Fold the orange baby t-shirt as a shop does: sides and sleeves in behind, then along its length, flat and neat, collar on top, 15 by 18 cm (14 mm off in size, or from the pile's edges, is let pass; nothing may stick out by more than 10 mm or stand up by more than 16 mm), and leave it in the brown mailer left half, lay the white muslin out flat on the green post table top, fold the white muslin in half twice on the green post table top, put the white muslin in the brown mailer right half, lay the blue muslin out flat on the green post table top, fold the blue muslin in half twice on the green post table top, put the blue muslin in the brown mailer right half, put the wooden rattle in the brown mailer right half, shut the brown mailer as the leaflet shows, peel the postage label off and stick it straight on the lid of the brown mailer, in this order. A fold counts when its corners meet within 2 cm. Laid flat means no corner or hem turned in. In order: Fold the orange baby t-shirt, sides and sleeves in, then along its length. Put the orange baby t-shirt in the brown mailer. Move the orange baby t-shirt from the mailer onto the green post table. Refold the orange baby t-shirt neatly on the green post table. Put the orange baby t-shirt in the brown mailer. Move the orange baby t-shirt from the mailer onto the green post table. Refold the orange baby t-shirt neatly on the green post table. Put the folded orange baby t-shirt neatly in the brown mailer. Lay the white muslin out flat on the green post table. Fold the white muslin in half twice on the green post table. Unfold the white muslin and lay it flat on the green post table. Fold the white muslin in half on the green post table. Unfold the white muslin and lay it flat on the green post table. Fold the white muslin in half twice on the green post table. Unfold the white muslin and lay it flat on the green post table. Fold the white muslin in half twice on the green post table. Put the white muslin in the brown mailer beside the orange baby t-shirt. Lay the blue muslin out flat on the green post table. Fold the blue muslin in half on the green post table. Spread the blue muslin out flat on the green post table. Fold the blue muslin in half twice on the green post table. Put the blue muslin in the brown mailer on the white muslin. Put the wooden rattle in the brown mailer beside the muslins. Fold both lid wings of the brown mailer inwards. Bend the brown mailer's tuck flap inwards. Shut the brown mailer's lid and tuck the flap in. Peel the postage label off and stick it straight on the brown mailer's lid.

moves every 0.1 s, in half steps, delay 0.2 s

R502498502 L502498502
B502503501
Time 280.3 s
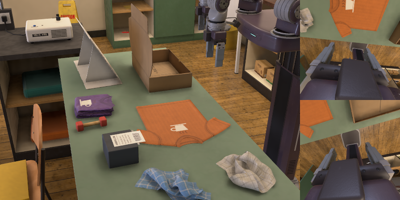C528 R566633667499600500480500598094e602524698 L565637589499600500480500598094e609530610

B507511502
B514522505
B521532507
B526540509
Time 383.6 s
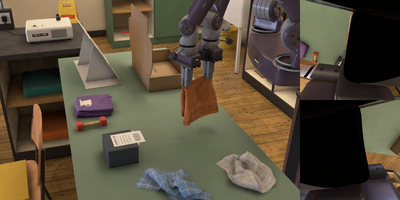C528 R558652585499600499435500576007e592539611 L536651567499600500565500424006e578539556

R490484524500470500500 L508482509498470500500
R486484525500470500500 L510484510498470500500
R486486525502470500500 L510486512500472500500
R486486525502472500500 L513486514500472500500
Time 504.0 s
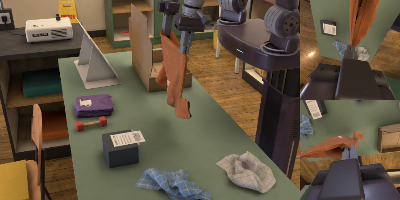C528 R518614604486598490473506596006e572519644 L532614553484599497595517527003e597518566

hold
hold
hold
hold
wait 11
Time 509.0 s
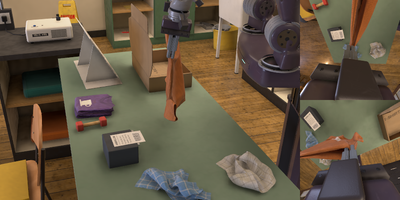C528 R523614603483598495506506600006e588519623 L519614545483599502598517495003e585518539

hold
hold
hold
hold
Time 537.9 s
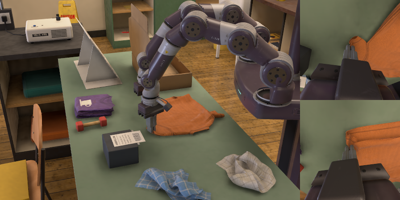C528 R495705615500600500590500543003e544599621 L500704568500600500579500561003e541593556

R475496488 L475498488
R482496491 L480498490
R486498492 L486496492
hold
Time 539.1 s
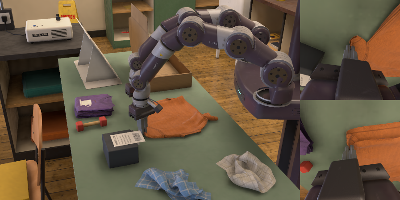C528 R487704612499600500590500543003e542603620 L493702564500600500580500561003e540593554

R507480503497498505500 L516456507497502505500
R509482504497498507500 L520456510497504507500
R511482504496498509500 L527460515496506509500
R511482506494498511500 L534464518494506509500
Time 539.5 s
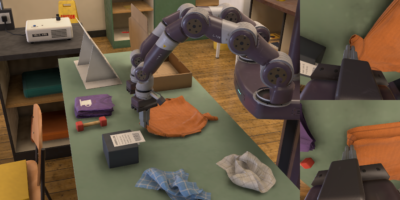C528 R488700612496600498590504544003e544598621 L496694566496600498581504559003e545585555

R513484506494498511500 L538468519494506509500
R515488505496498511500 L541474521494508509500
R515492505496498511500 L541480523494508511500
R514492508494498511500 L543484522492508512500
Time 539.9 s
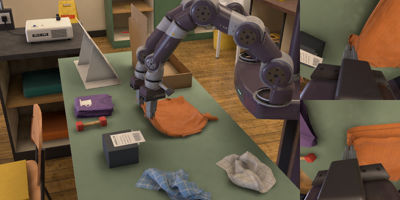C528 R490697613488599494588513545003e548591623 L504686570488599494583513554003e553576559

R516492507492498514500 L543486522492508512500
R515494505494496513500 L545490522492508512500
R515496505494496513500 L547496522492508510500
R515498505494498513500 L545502522492508510500
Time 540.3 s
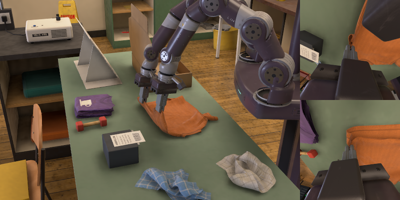C528 R493696615478597490586524546003e551587625 L513683575478597490584524548003e562571563

R516500507494498513500 L543506522492508512500
R516502507494498513500 L543510522492508512500
R516502507494498513500 L545514522492506512500
R513504506496496513500 L543516520492506510500
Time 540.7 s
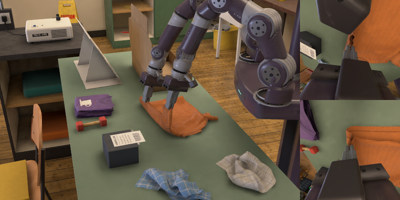C528 R496696616469594485582534546003e557586628 L522684580469594485585534541003e570571569

R513508506496496511500 L538522519492506510500
R513510506496498511500 L536530516492506510500
R511512504496498509500 L531536514493506507500
R509514502496498509500 L526538509495504505500
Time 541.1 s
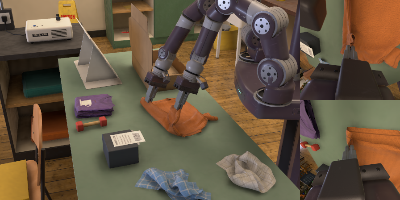C528 R499698618461590481577543547003e566592630 L531689585461590481583544534003e576577575

R506514501 L518538507497504505500
R506514501499500504500 L513538506499504504500
R506512499499500504500 L511532502498502502500
R504506499 L508522500
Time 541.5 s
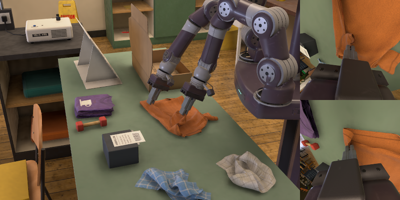C528 R501701619456587479574548546003e570598631 L536698588456587478582549530003e577585580

L506510501
R502500500
hold
hold
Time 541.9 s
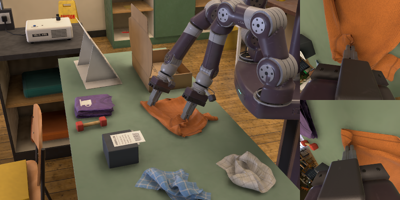C528 R501703619455587478574550546003e572599631 L537702588456587478582549529003e578588582

R502502498504500491506 L502502498504500491506
R502506498509500482511 L501506496509500482510
R502506498512500477500 L502506498512500477500
R504502499512500475504 L506504501512500477505
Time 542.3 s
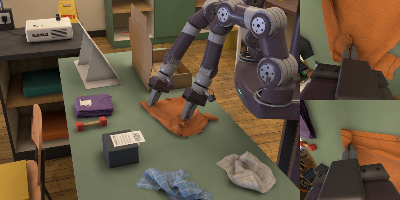C528 R501704619461590481577543548014e565596630 L537703588462590481585543530013e575587580

R509502502512500475500 L508502500512500477500
R511502502512500477500 L511500502512500475500
R513500504512500477500 L515500505510500476500
R518500509510500480500 L520500508510500480500
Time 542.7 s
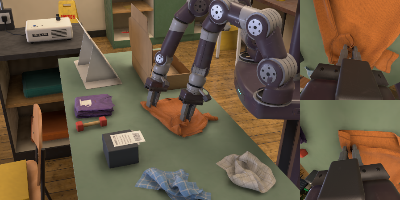C528 R502704619478597489583524551018e550589627 L538704589479597489591524533018e568583579

R525498514509500484500 L525500512509500484500
R529498513508500486503 L529500513508500488500
R527496511504500491500 L526498509504500491500
R518494509503500495507 L519496505503500493507
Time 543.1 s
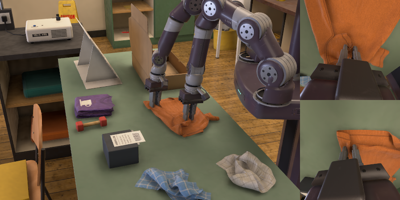C528 R507705622492600496585509552018e548588626 L543704591491600496593510534018e563581580

R509484504 L512486500
R500474500502500498505 L505474493502500498512
R496466499502500498500 L502468489
R495464497 L502468489502500498500
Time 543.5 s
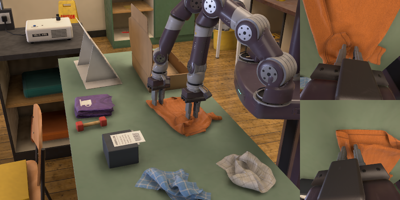C528 R509702623494600497585506552030e549585627 L546701592495600497594506534030e564577579

R500476498e498484498 L501478494e504486489
Re496492499 Le500496498
L502498500
hold
